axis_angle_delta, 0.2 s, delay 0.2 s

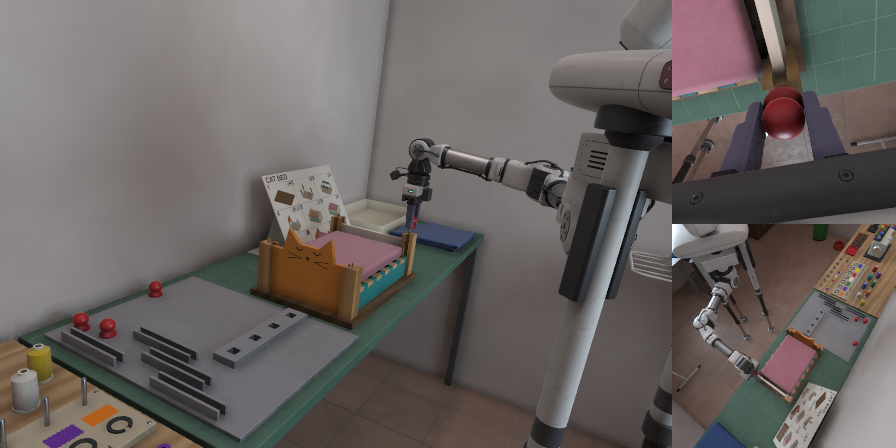R 856 -8 943, -1 0 -100, 62 -79 0, 32. Base. Camera -351 791 1318, 88 -40 -27, -38 -92 10

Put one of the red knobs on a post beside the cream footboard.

position: -0.1 0.0 -1.9; rotation: 0.64 0.07 -0.77 0.1; gripper: 0.0
base: 0.0 0.0 0.0
